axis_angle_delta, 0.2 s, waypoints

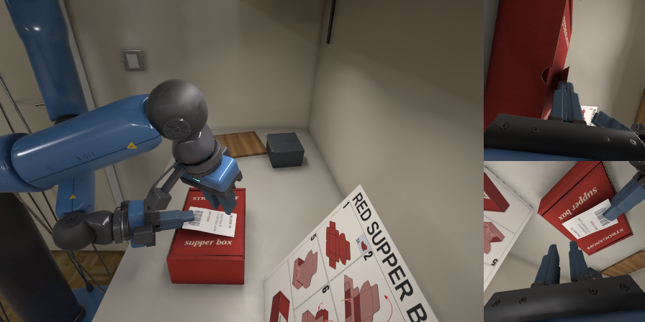R 603 121 196, 4 37 -93, -99 11 0, 20. L 497 141 100, 71 69 -14, 10 10 99, 0. Base. Camera 801 -215 518, -37 78 -51, 91 42 -1

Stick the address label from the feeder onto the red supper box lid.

right position: -0.3 0.6 -0.7; rotation: 0.95 -0.30 0.03 0.1
left position: 0.0 0.0 0.0; gripper: 0.0
base: 0.0 0.0 0.0
